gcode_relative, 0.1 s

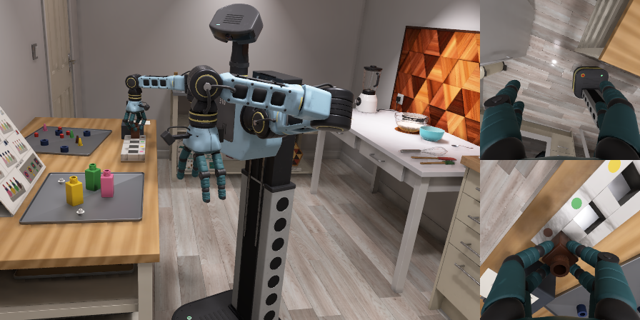R 169 -723 929, 0 0 -100, 90 43 0, 17, tips 19 -16 130, 19 17 130, -19 18 130, -19 -18 130. L 388 418 1124, 0 0 -100, 0 -100 0, 112, tips 19 66 131, 19 -66 131, -19 -66 131, -19 66 131. Base. Camera 772 1170 1482, -51 -79 -33, -85 52 7

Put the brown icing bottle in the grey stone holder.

T1 G91 G1 X0.4 Y-0.1 Z-0.5 A0.0 B0.0 C0.0 S1.6
